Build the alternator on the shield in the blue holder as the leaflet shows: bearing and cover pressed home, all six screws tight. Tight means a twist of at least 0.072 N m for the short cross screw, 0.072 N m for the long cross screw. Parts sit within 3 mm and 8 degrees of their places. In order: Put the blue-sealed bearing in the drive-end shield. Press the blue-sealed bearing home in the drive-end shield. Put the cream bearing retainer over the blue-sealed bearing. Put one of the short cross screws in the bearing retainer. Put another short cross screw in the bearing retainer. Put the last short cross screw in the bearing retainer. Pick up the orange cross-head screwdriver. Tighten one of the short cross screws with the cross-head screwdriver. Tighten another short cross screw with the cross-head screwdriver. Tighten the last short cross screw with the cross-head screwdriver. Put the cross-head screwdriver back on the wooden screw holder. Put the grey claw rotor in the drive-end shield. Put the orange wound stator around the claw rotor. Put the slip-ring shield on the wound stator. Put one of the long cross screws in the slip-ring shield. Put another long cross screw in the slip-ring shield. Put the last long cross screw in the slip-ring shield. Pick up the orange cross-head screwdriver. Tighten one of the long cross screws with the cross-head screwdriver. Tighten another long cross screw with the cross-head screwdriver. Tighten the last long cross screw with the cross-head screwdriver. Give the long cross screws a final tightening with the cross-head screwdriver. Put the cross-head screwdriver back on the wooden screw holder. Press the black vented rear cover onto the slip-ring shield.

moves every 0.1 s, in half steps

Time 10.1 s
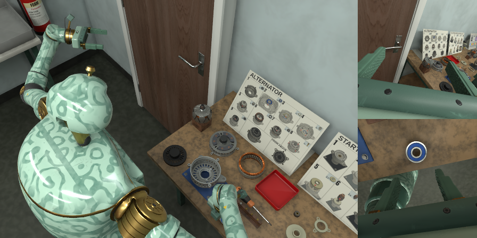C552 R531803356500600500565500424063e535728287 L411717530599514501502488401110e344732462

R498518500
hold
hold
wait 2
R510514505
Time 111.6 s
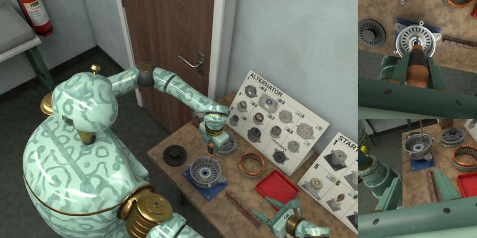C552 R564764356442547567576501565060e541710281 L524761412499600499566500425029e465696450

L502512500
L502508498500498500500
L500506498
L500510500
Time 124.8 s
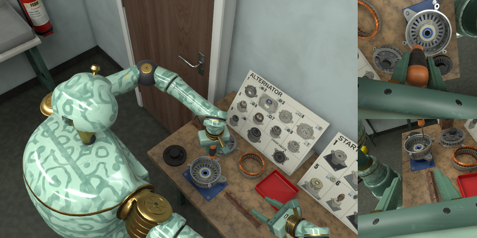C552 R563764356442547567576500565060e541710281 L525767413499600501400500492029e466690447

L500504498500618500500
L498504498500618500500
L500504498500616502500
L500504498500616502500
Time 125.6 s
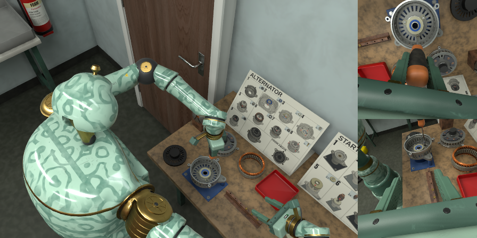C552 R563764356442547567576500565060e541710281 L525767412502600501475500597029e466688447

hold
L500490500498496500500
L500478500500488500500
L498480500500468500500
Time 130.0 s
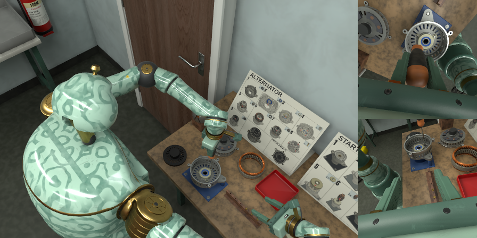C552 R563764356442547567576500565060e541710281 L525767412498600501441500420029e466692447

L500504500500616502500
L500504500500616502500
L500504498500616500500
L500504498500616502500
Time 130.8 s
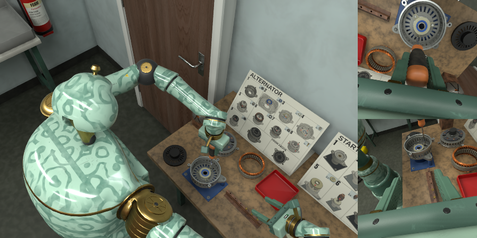C552 R563764356442547567576500565060e541710281 L525767413501600501430500571029e466689447

L498504498500608502500
L498504500500568500500
L498504500500526500500
hold
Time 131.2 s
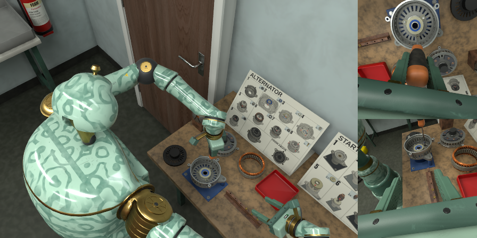C552 R563764356442547567576500565060e541710281 L525767413502600501475500597029e466688447

hold
L498490500500496500500
L498478500500488500500
L500480500500466500500
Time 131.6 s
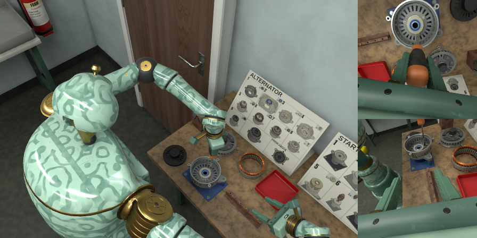C552 R564764356442547567576501565060e541710281 L525765413502600501471500596029e466686447

L500492500500442500500
L500498500498418498500
L498500500498398498500
L498500500498390498500
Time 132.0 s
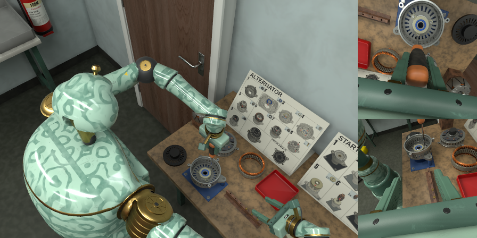C552 R564764356442547567576501565060e541710281 L525764413501600501423500564029e466687447

L498498500500388498500
L498498500500388498500
L498500498498388498500
L498500500498388498500e500518506
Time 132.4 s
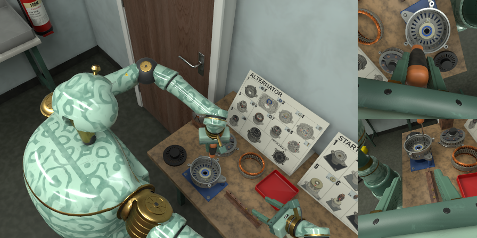C552 R564764356442547567576501565060e541710281 L525764412500600502401500486029e466688447

L498500500500388498500
L500500500500388498500
L498500498498388498500
L498500498498388498500
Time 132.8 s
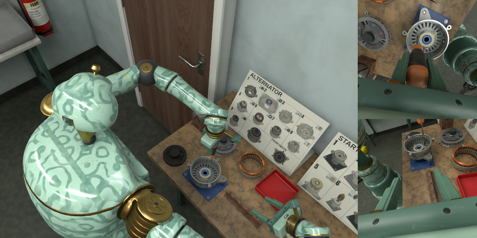C552 R564764356442547567576501565060e541710281 L525764412499600501445500417029e466691448

L500500500500388498500
L500500500500388500500
L498500500498388498500
L498500500498388498500
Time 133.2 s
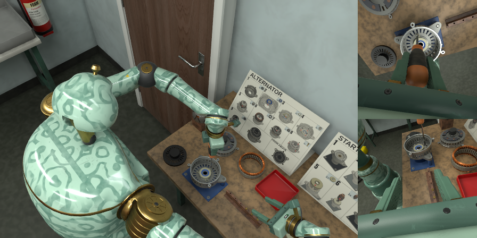C552 R564764356442547567576501565060e541710281 L525765412498600500525500403029e465693449

L498500500500388498500
L500500500500388500500
L500498498498388498500
L500498498498386498500
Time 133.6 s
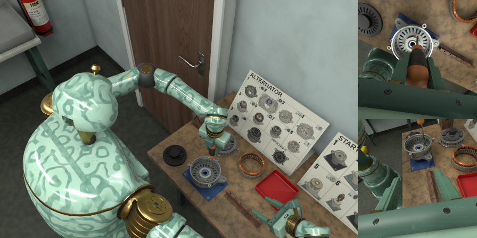C552 R564764356442547567576501565060e541710281 L525765412499600498589500454029e465696450

L498500500500386500500
L498500500500388500500
L500502500498396498500
L500508500498434498500
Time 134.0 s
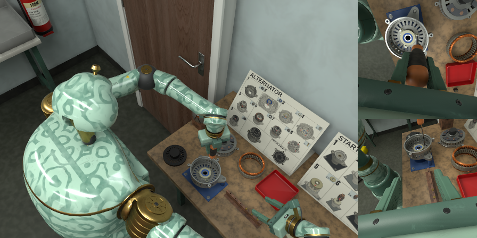C552 R564764356442547567576501565060e541710281 L525765412500600499597500526029e464699451

L498512500500480500500
L498510500500514500500
L500506500500538500500
L498502500502572502500
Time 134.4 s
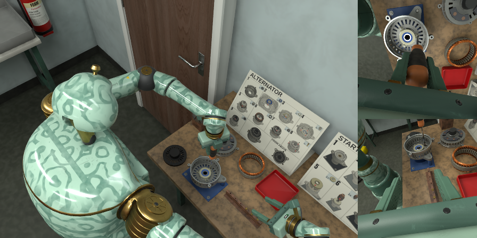C552 R563764356442547567576500565060e541710281 L525767412500600498595500532029e464700451

L498502500502602500500
L498502500502614502500
L500502500502616502500
L498502500502616502500
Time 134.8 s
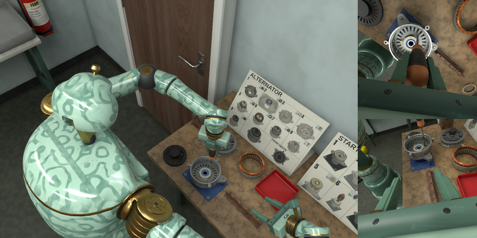C552 R563764356442547567576501565060e541710281 L525767412499600498589500454029e465697449

L498502502502616500500
L498502502500616500500
L500502502500616502500
L500504500502616502500
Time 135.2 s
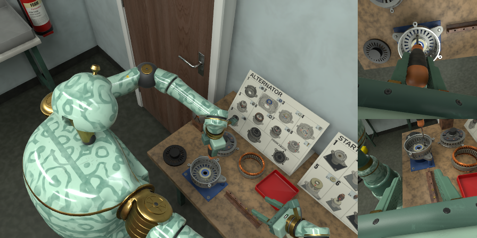C552 R563764356442547567576501565060e541710281 L525767413498600499523500403029e466694448

L500504500502616500500
L500504500502616500500
L500502500500616500500
L500504500500616500500
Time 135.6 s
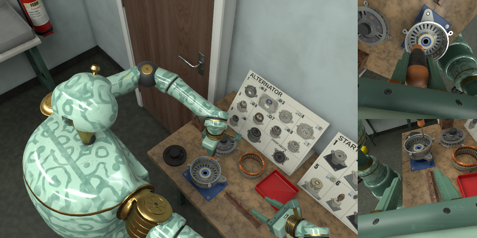C552 R563764356442547567576500565060e541710281 L525767412498600501450500414029e466691447

L500504500500616500500e500500502
L500504500500616500500
L500502500500616502500
L502504500500616502500
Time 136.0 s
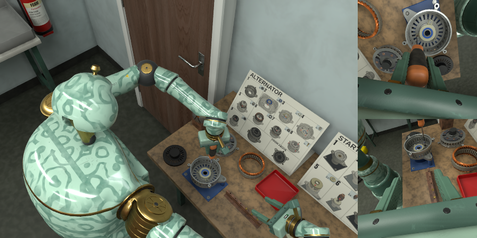C552 R563764356442547567576501565060e541710281 L525767413500600502400500493029e466690447

L500504500500616502500
L500504500500616502500
L500504498500616502500
L498504498500616502500
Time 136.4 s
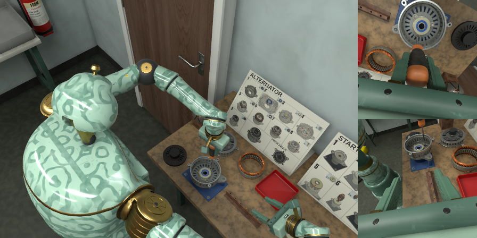C552 R563764356442547567576500565060e541710281 L525767413501600501430500572029e466688446

L498504498500608502500
L498504500500568500500
hold
hold
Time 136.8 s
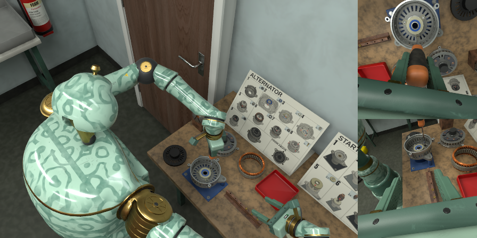C552 R563764356442547567576500565060e541710281 L525767413502600501475500597029e466687447

L500504500500500502500
hold
hold
L498490500500496500500
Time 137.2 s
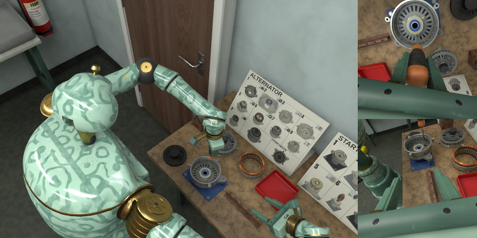C552 R563764356442547567576501565060e541710281 L525767413501600501475500597029e466687447

L498478500500488500500
L498480500498466500500
L498492500498442500500
L498498500500416498500
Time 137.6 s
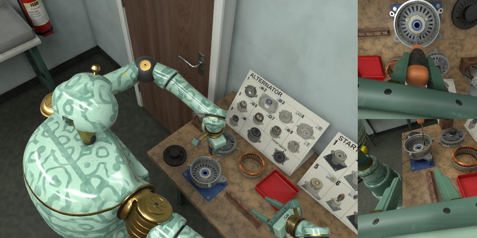C552 R563764356442547567576501565060e541710281 L525764413501600501452500588029e466686447

L500500500500398498500
L500500500500390498500
L498500500498388498500
L498498500498388498500e500510504
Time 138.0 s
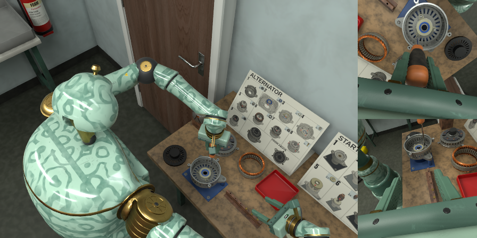C552 R564764356442547567576501565060e541710281 L525764413500600502404500527029e466687447

L498498500498388498500
L498500500500388498500
L498500500500388498500
L498500498500388498500
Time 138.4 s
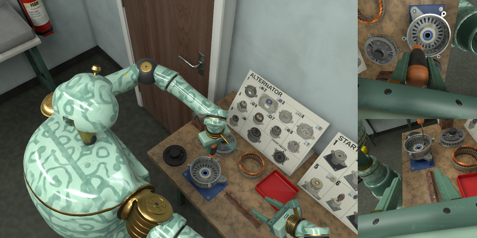C552 R564764356442547567576501565060e541710281 L525764413499600502416500446029e466689447

L500500500498388498500
L500500500498388498500
L498500500500388498500
L498500498500388500500
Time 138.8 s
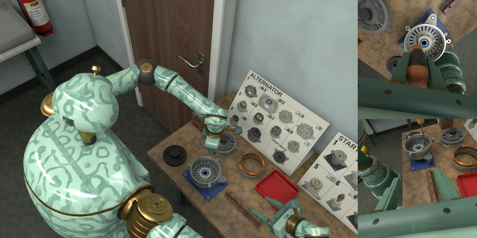C552 R564764356442547567576501565060e541710281 L525765413499600500484500401029e466690448

L498500498498388498500e498518508
L500500500498388498500
L500500500500388498500
L500500500500388500500
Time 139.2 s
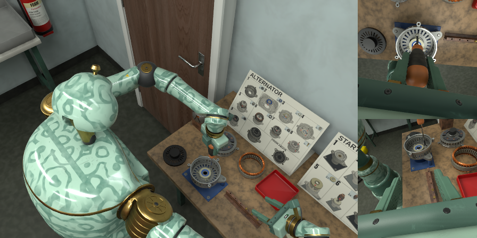C552 R563764356442547567576501565060e541710281 L525765412499600499563500422029e465694449

L498498498498388498500
L498500500498388498500
L500500500500388500500
L500500500500388500500
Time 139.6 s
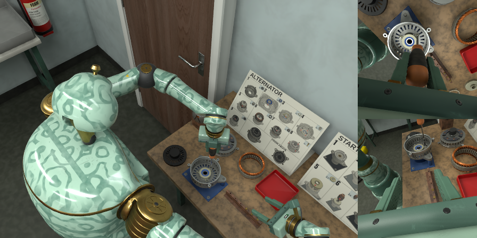C552 R563764356442547567576501565060e541710281 L525765412500600498599500485029e465696450

L500500498500396498500
L498506500498434498500
L498514500498478500500
L498512500500514500500
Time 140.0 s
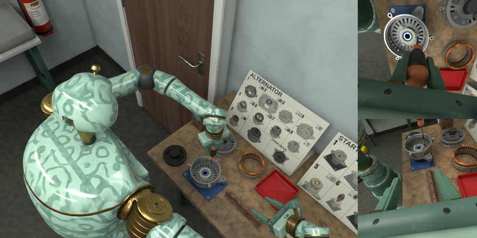C552 R564764356442547567576501565060e541710281 L525766412501600498590500544029e464699451

L498504500502538500500
L498504500500568500500
L500504500500594502500
L500502500502608502500
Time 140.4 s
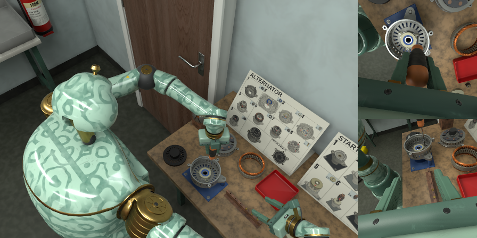C552 R563764356442547567576501565060e541710281 L525767412500600498600500498029e465698450

L498502500502610500500
L498502500502610500500
L500502502502610500500
L500502502502608500500
